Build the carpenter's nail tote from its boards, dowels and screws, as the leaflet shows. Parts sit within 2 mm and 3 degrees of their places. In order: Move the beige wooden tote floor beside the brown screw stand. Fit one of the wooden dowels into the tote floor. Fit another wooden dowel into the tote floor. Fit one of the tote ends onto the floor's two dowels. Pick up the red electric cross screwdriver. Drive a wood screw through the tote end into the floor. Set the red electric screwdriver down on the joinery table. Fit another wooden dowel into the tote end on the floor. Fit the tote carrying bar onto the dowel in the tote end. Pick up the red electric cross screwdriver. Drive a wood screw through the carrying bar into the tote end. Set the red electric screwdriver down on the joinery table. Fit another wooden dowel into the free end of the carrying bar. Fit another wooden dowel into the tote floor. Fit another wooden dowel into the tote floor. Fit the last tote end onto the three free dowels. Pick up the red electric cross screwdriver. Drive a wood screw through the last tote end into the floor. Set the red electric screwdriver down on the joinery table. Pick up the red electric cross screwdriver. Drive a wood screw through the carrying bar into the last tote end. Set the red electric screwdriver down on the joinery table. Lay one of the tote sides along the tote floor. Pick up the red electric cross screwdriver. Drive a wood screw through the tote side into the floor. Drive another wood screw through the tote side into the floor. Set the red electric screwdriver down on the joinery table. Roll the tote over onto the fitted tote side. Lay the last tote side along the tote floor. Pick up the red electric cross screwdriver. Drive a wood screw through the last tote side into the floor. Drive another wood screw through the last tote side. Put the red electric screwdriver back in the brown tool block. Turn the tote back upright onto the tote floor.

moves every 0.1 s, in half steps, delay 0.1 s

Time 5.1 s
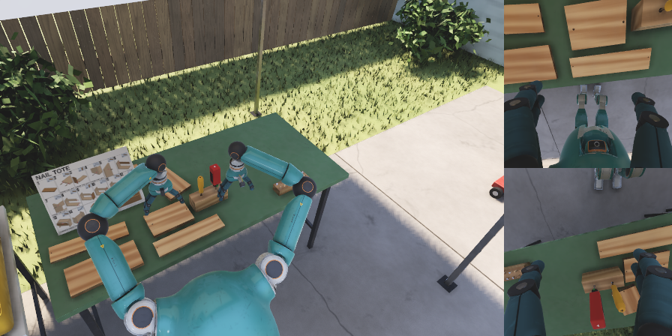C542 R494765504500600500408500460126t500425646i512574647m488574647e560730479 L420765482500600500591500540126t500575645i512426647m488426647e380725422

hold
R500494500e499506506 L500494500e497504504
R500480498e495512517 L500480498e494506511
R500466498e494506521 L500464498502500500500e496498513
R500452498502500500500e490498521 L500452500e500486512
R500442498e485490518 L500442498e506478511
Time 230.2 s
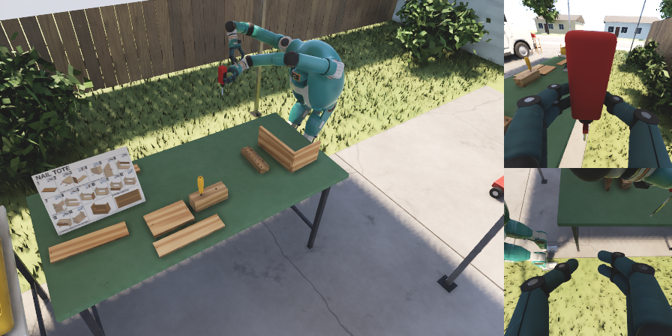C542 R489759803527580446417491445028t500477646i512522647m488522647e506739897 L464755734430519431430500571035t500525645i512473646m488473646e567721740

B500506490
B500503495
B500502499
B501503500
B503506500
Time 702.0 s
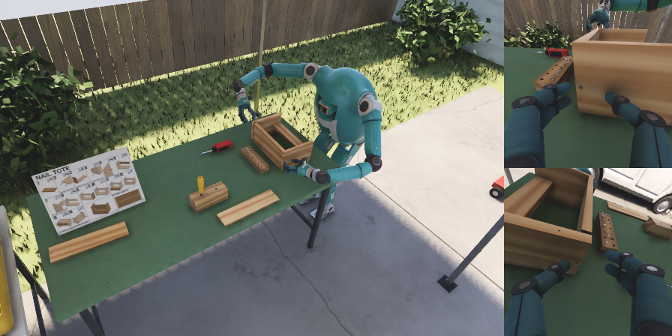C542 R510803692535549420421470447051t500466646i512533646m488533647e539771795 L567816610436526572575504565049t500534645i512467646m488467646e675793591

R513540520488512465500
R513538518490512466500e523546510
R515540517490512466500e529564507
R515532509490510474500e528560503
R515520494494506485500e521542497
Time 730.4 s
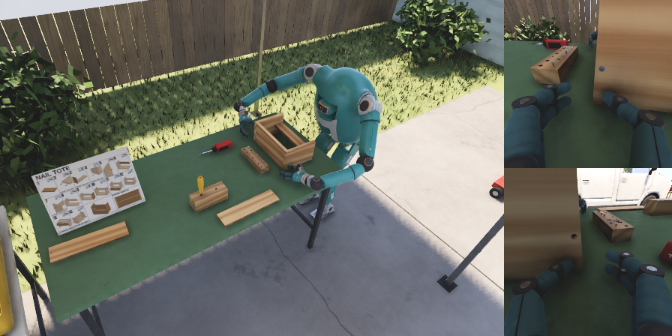C542 R513824688537527411408496460047t500469644i512534646m488533647e547795788 L563826608438527574577504563045t500530644i512467646m488467646e666796594

Rt500486503 Lt500513503
Rt500485503 L483500528t500514504
Lt500515504
Rt500484504 Lt500515504
Rt500484504 L485500530t500516503
Lt500516503
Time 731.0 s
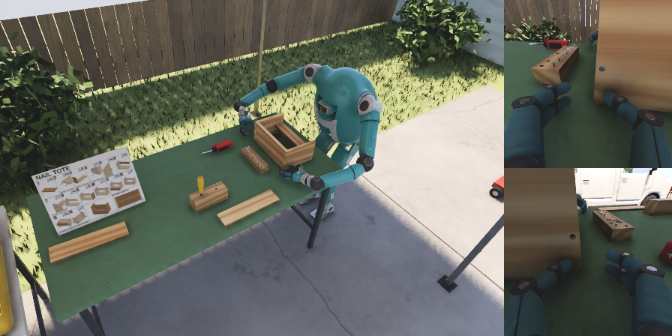C542 R513824688538527411408496460049t500467645i512534646m488533647e547794788 L563826608438527574577504563047t500531645i512467646m488467646e666796594

Rt500485503 Lt500516503
R521500469 L482500533t500517503
R522500465 L479500537
R523500463t500487502e504506499
Rt500488502e504506499
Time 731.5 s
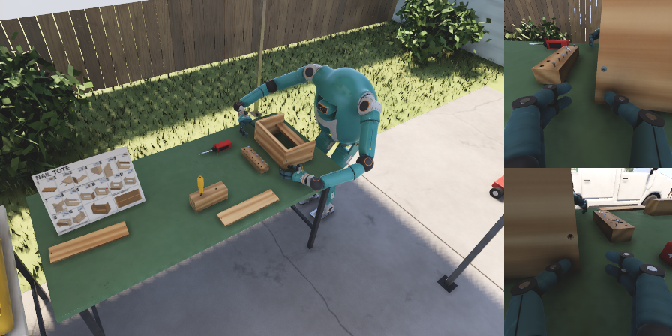C542 R513824688538527412409496459051t500465645i512534646m488533647e547794787 L563826608438527574577504563048t500533645i512467646m488467646e666796594

hold
Rt500489503
R522500465t500490503
Rt500491503
hold
R520500469t500491503 L482500533t500515503
R514500476 L485500528
R509500483 L490500521t500514503
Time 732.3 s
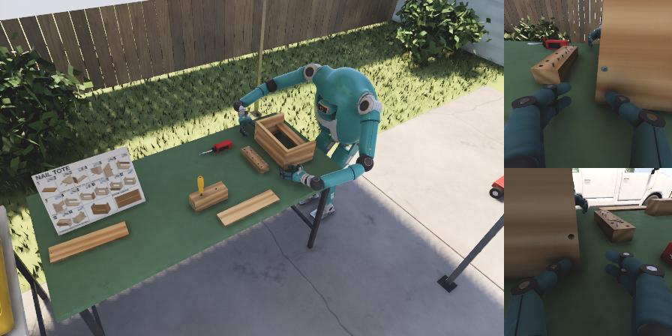C542 R513824688539527412409496459050t500467645i512534646m488533647e547794787 L563826607439527574578504563050t500534645i512467646m488467646e666796594

R506500489 L494500513
R505500495t500492501 L499500508t500511502
R502500500t500494501 L502502502t500508501
R500500502t500496500 L502502500t500505500
Rt500498500 Lt500501499
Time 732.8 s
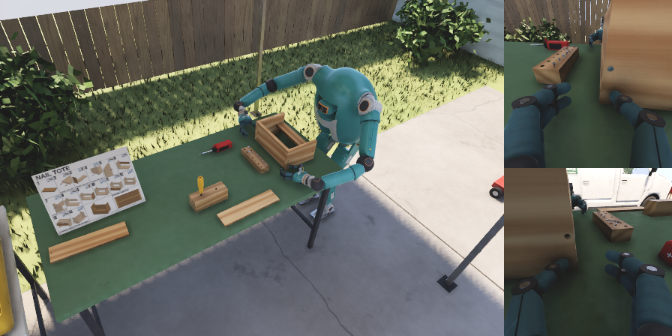C542 R513824689537526411408496460056t500460647i512534646m488533647e547794788 L564826607438526574577504564059t500543648i512467646m488467646e667797594

Rt500501499 L500500500t500498499
Rt500502499 Lt500495499
Rt500503499 Lt500494499
Rt500504499 Lt500493499
R500500502t500504499
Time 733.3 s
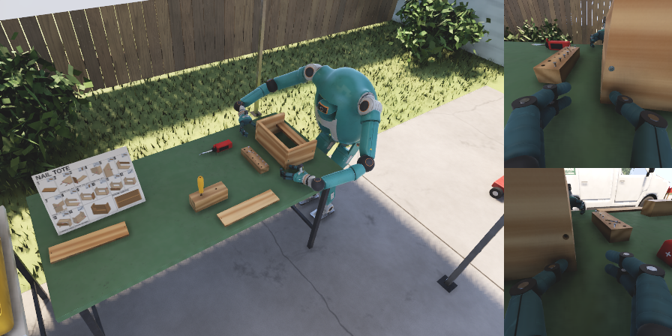C542 R513824689536526410408496461054t500462646i512534646m488533647e548794789 L564826607437526573576504565054t500539646i512467646m488467646e667797594

R500498502 L502496498
R497490508 L505484495
R494476511t500501500 L508468491
R496458510 L507448493t500499500e518474481
R499442506 L507434495e520468477
